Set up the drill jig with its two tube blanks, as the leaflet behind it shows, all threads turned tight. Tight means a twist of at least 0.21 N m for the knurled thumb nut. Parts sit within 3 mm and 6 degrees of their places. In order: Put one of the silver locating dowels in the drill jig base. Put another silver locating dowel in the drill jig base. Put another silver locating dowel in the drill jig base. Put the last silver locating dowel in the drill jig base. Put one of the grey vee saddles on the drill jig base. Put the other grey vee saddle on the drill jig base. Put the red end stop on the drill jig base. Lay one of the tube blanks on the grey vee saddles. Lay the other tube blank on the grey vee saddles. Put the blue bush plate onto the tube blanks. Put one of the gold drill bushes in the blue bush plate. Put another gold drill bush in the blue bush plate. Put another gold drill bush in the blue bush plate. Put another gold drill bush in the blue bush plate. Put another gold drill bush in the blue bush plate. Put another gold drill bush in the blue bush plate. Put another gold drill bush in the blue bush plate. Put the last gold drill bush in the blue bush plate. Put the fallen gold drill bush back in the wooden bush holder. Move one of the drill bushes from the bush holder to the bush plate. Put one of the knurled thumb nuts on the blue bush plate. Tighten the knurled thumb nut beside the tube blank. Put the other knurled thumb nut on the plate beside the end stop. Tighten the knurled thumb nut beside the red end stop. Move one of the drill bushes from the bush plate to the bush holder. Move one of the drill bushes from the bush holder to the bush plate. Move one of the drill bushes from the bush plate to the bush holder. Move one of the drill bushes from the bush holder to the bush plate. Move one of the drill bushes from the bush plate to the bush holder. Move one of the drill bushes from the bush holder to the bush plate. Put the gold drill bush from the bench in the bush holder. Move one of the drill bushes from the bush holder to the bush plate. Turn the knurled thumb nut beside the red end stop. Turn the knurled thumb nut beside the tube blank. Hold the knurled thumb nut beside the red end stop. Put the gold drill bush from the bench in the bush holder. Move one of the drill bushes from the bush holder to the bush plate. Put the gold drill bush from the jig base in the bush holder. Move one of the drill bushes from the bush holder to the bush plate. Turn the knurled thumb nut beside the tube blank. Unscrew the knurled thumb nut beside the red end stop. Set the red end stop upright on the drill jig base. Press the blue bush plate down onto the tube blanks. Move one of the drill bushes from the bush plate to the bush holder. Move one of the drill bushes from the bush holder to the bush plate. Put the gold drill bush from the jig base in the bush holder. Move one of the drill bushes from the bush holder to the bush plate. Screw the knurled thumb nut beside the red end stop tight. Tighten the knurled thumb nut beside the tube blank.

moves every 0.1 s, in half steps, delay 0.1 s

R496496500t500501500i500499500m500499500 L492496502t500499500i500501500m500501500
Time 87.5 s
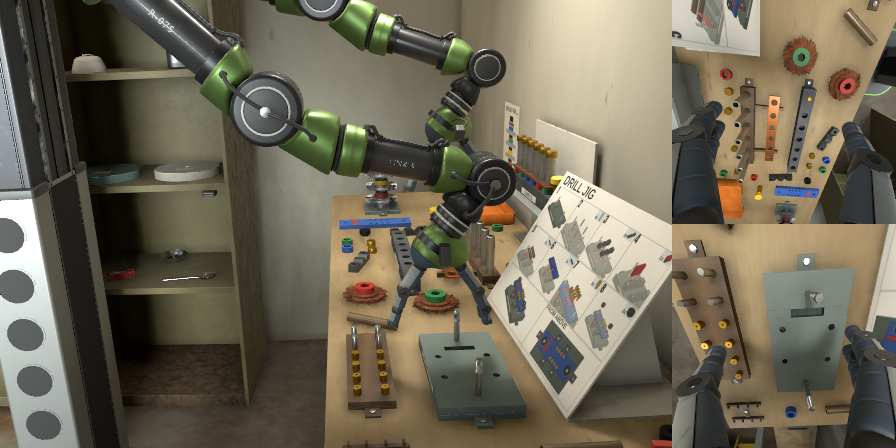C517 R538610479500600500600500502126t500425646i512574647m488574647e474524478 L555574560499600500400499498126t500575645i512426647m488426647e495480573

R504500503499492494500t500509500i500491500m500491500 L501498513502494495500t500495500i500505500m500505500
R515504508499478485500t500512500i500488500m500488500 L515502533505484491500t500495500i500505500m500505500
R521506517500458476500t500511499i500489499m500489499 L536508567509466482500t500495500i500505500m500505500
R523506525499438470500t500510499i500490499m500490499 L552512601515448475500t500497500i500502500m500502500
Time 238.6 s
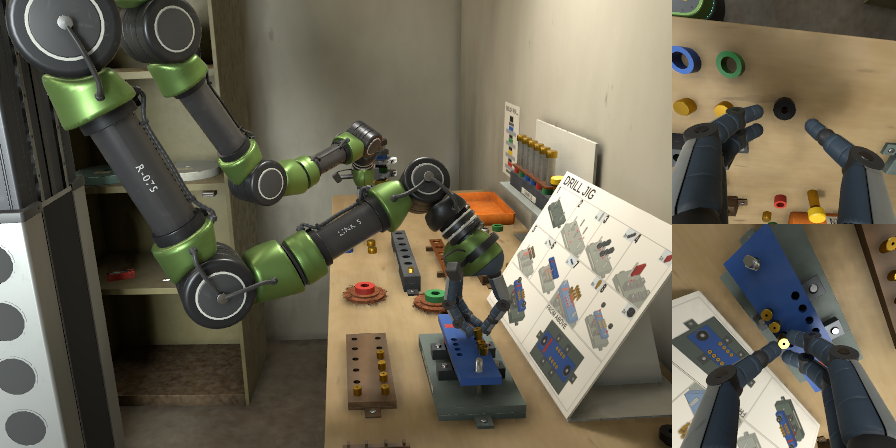C517 R552610471509600495412510547002t500489645i512511647m488504645e454581452 L517619662501600500501500600045t500532645i512469647m488469647e454574585

R499504498505500511500
R503502496510500517500
R506500495513500523500i500492497m500499500
R506500493513500523500
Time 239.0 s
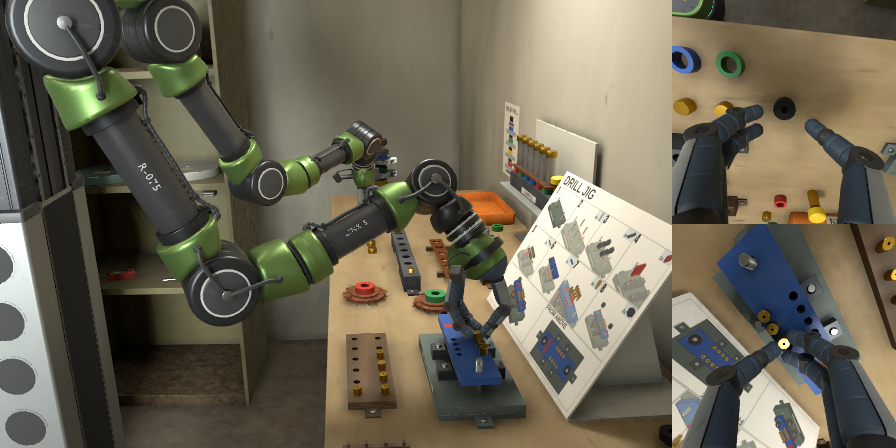C517 R552612471503600497412504548002t500489645i512511647m488504645e456581453 L517619662501600500501500600045t500532645i512469647m488469647e454574585

hold
R500500496
R499500498502500504500
R499498498
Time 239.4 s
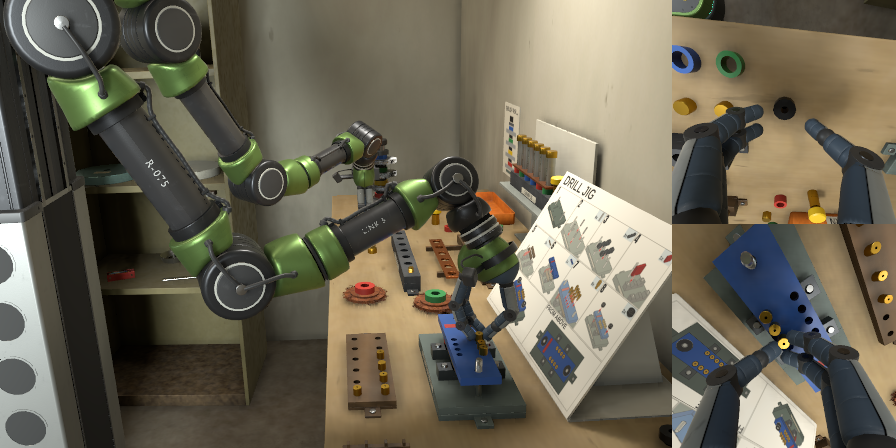C517 R552612470493600503413493548002t500489645i512511647m488503645e461578452 L517619662501600500501500600045t500532645i512469647m488469647e454574585

hold
hold
R499504498
R497506499
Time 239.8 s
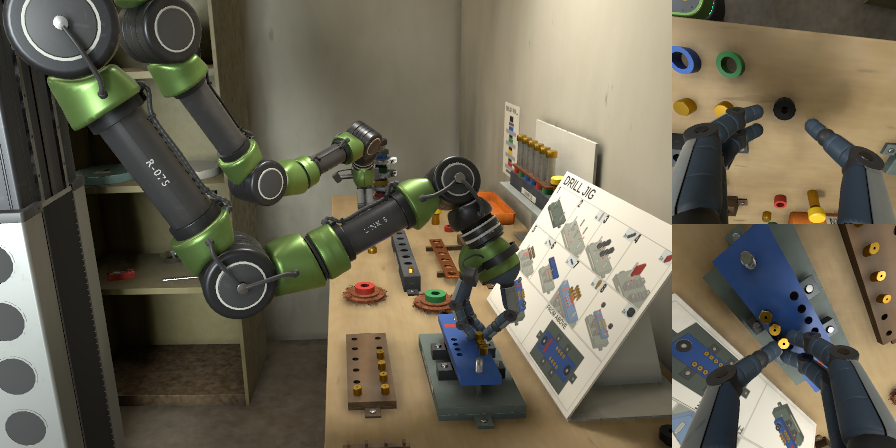C517 R552612470492600503413492548002t500489645i512511647m488503645e461578452 L516619662501600500501500600045t500532645i512469647m488469647e454574585

R497506499
hold
hold
hold
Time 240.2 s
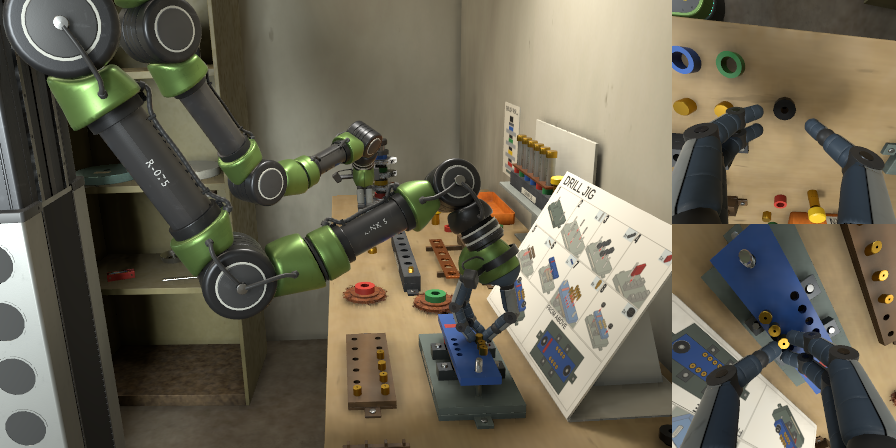C517 R552613470492600503413492548002t500489645i512511647m488503645e461578452 L517619662501600500501500600045t500532645i512469647m488469647e454574585

hold
Rt500503499i500494498
Rt500501500i500498499
Rt500499500i500501500m500501500
Rt500498500i500502500m500503500
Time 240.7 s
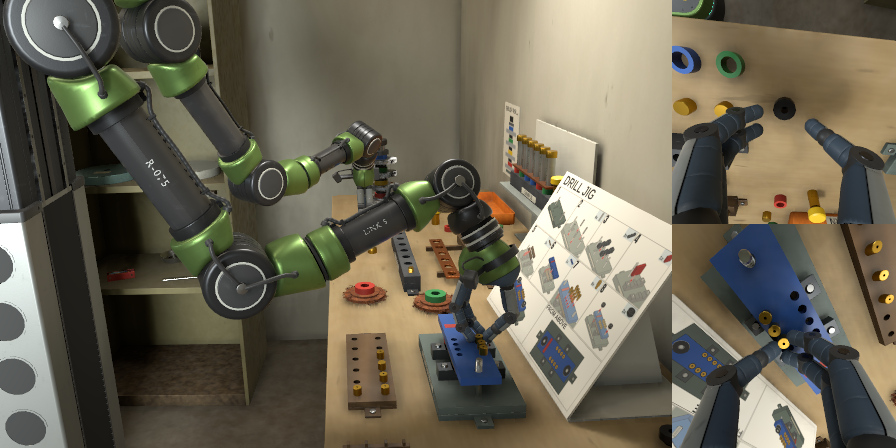C517 R552613470492600503413492548002t500488645i512512647m488503645e461578452 L517619662501600500501500600045t500532645i512469647m488469647e454574585

Rt500497500i500503500m500504500
Rt500496500i500504500m500505501
Rt500494500i500505499m500510501
Rt500496500m500510501
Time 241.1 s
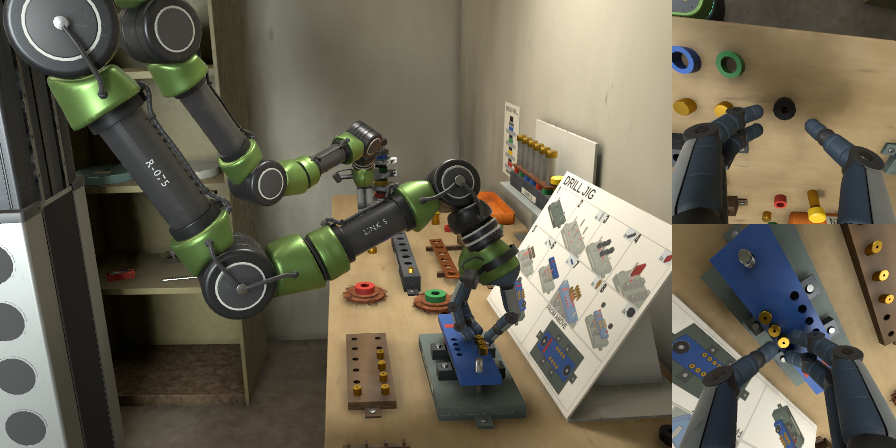C517 R552613470492600503413492548010t500484645i512516647m488508645e461578452 L517619662501600500501500600045t500532645i512469647m488469647e454574585

Ri500502500m500508501
hold
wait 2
R498496496
R496482497m500501500
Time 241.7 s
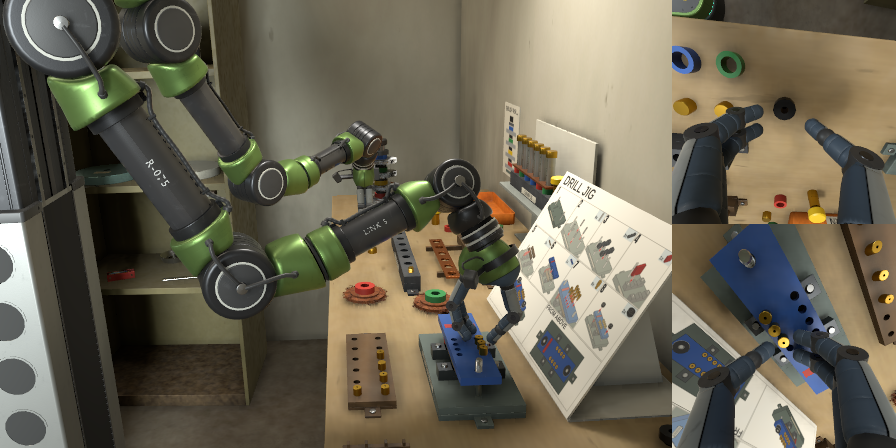C517 R552613470492600503413492548019t500481645i512518647m488517646e461578452 L517619662501600500501500600045t500532645i512469647m488469647e454574585

R491464495
R469456490
R440458482
R405474472
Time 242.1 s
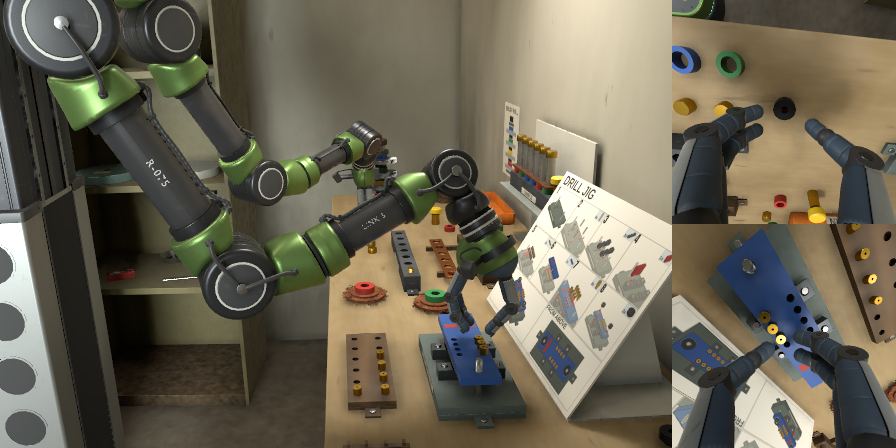C517 R550609470492600503413492548020t500481645i512518647m488518646e461578452 L517619662501600500501500600045t500532645i512469647m488469647e454574585

R380488466501500497500
R367502461
R361512459
R361524459499500498500
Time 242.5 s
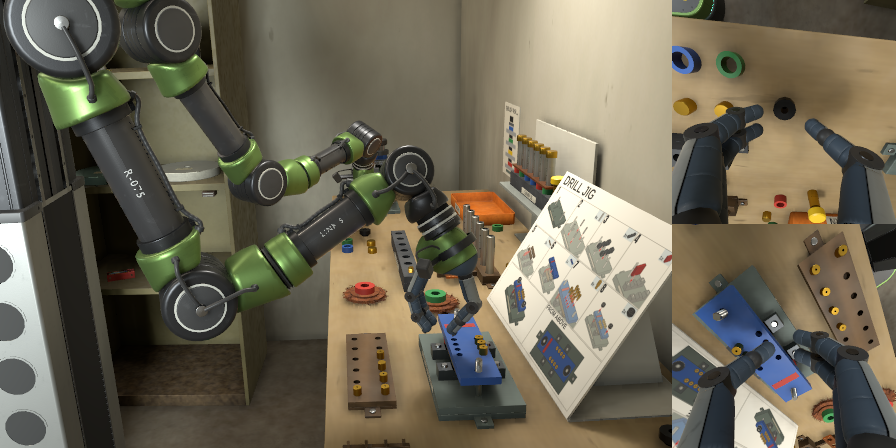C517 R533607465494600503413493548020t500481645i512518647m488518646e448584448 L516619662501600500501500600045t500532645i512469647m488469647e454574585

R365534462
R375548464499500498500
R387558467
R415568474499500498500
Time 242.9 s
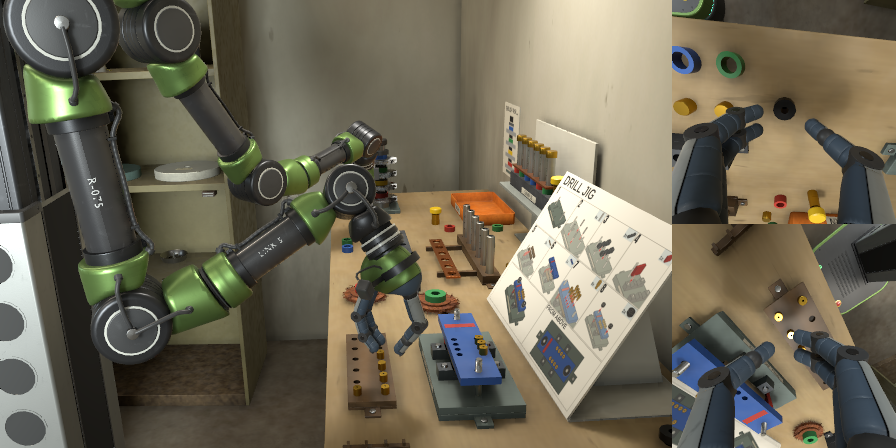C517 R513612460495600503412494548020t500481645i512518647m488518646e427588442 L516619662501600500501500600045t500532645i512469647m488469647e454574585

R443570483
R469564490
R487554495
R494536496
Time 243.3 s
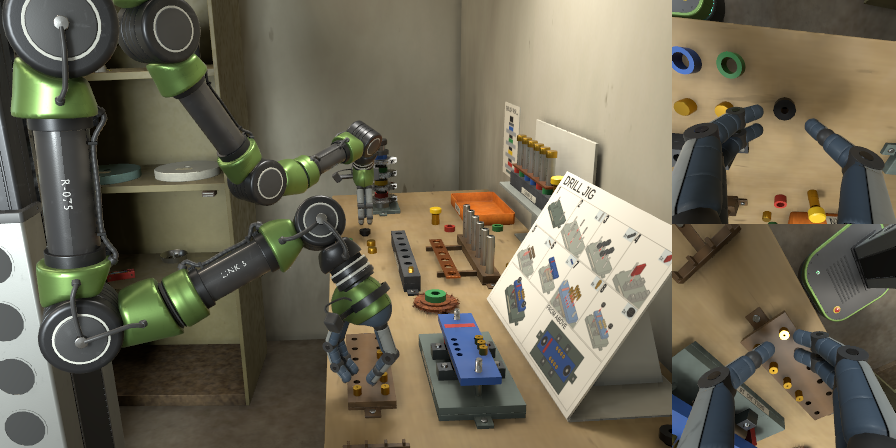C517 R504623457496600502412495548020t500481645i512518647m488518646e413588437 L516619662501600500501500600045t500532645i512469647m488469647e454574585

hold
hold
hold
hold
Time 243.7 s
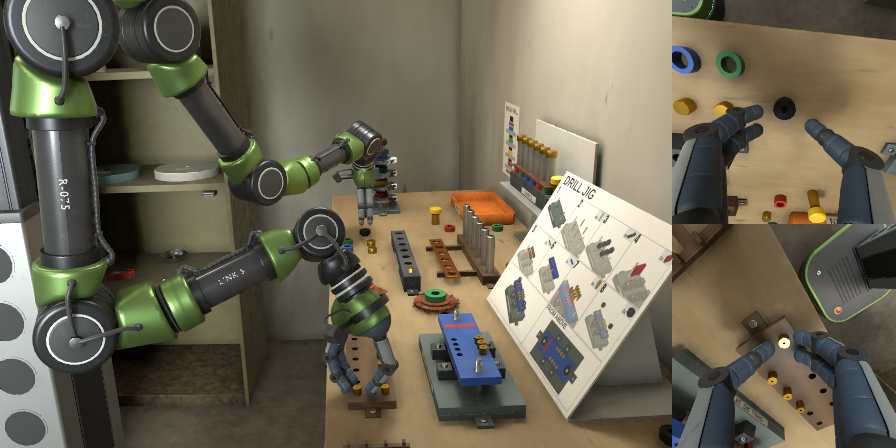C517 R504626457496600502412495548020t500481645i512518647m488518646e411587436 L516619662501600500501500600045t500532645i512469647m488469647e454574585

hold
Rt500504500i500494499m500496500
hold
Rm500496500
Rt500504500i500495500m500495500
hold
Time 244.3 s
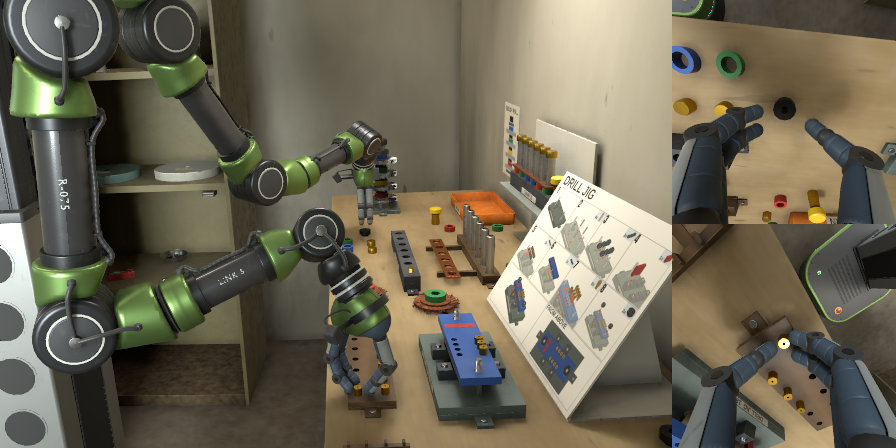C517 R504626457496600502412495548012t500484645i512513646m488514646e411588436 L517619662501600500501500600045t500532645i512469647m488469647e454574585

Rt500504500i500496500m500495500
Rt500499500i500501500m500495500
Rm500495500
Rm500495500
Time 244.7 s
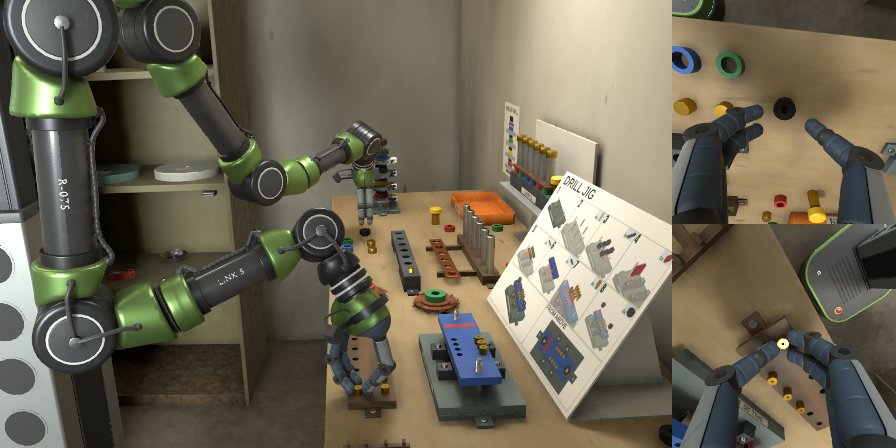C517 R504626457496600502412495548007t500487645i512512647m488509647e411588436 L516619662501600500501500600045t500532645i512469647m488469647e454574585

R497500499t500502500i500496499m500499499
Rt500506498i500494498m500498498
Ri500494498
R499486498
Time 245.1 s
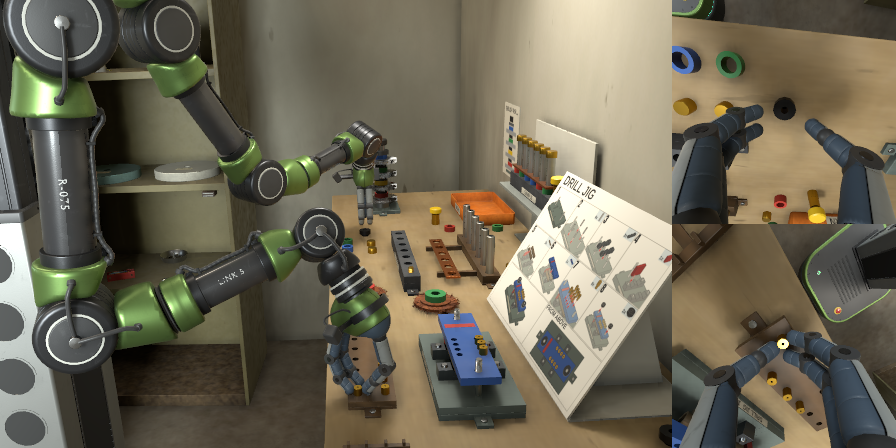C517 R504626457496600502412495548004t500487645i512511647m488505646e411588436 L517619662501600500501500600045t500532645i512469647m488469647e454574585

R502462499i500494498
R519436507498500496500
R548418517497500495500
R581414531496500491500
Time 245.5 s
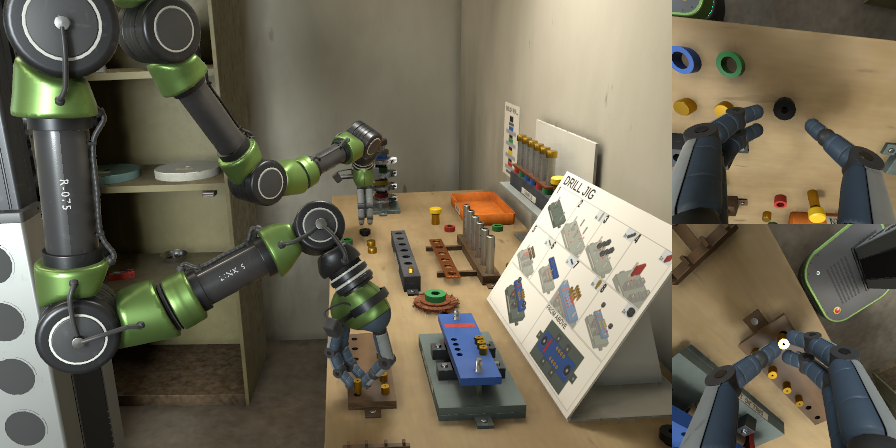C517 R504622457496600502412495548002t500488644i512511647m488504645e412588437 L516619662501600500501500600045t500532645i512469647m488469647e454574585

R607424540496500491500
R623440546495500489500
R631454549495500489500
R632466550495498489500
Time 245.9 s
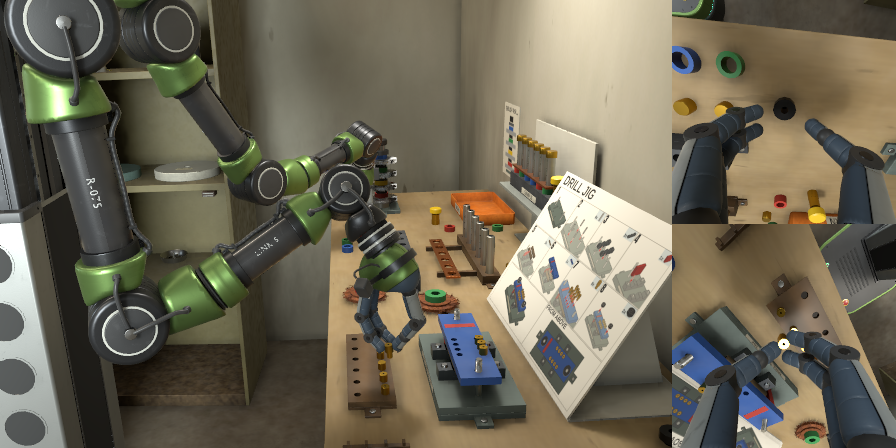C517 R516611462500600500412500548002t500488644i512511647m488504645e428588443 L516619662501600500501500600045t500532645i512469647m488469647e454574585

R632478550495498489500
R623490546495500489500
R610502541495500489500
R585512531
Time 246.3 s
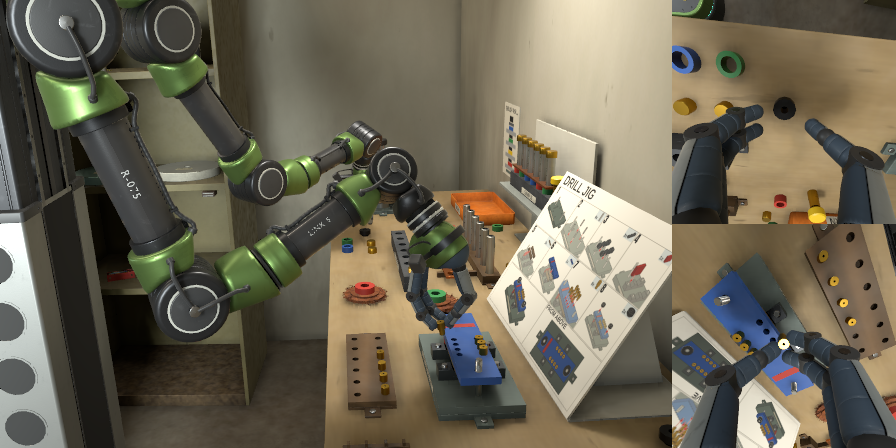C517 R539606470505600497412506547002t500488644i512511647m488504645e446584450 L517619662501600500501500600045t500532645i512469647m488469647e454574585

R556522520498500492500
R529524511
hold
R503508501
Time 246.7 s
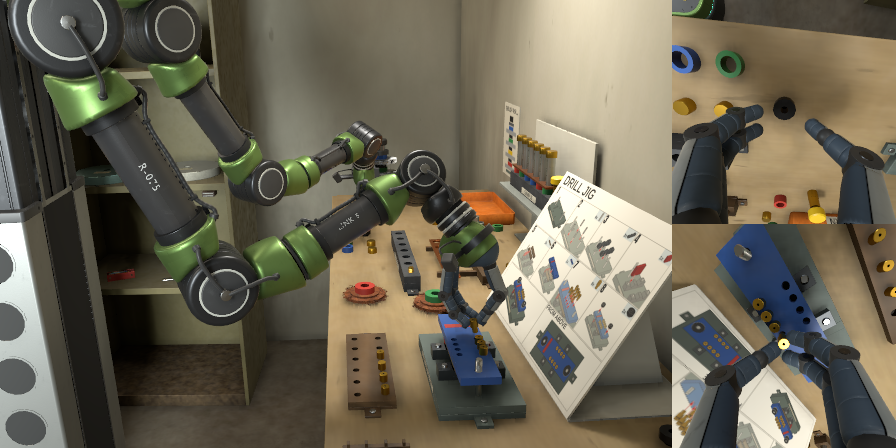C517 R551609474509599495413510548002t500488644i512511647m488504645e454581454 L517619662501600500501500600045t500532645i512469647m488469647e454574585

hold
hold
R499500498
hold
R499502498501500502500
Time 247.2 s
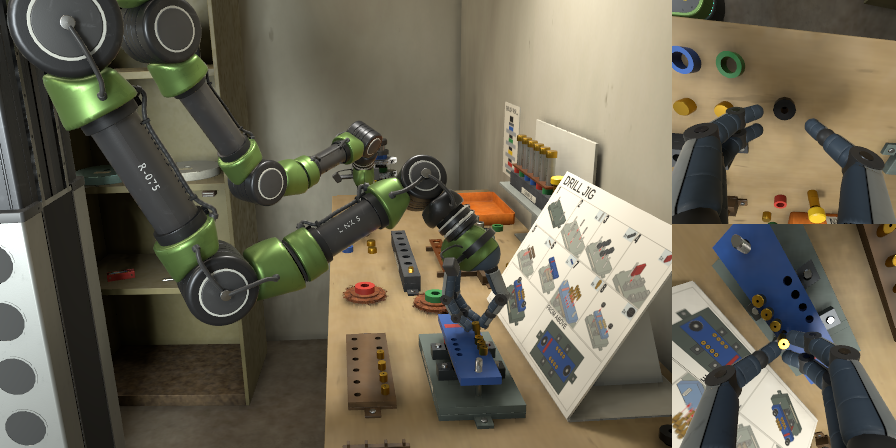C517 R552610475510599495413511548002t500488644i512511647m488504645e454581454 L517619662501600500501500600045t500532645i512469647m488469647e454574585

R498508496502500508500
R498510496501500511500
R497508499
R497504499502500510500
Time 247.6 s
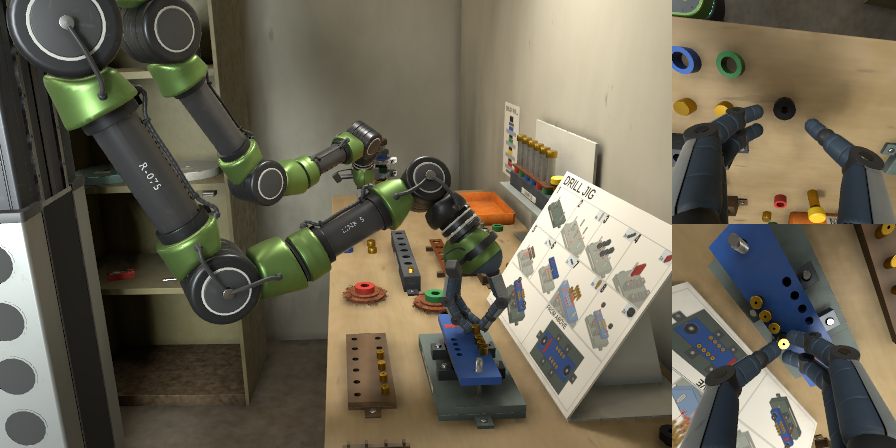C517 R552611475506600496412508547002t500488644i512511647m488504645e455581454 L516619662501600500501500600045t500532645i512469647m488469647e454574585

R501502497507500514500
R504502494512500521500
R506502493513500523500
R504502494511500519500
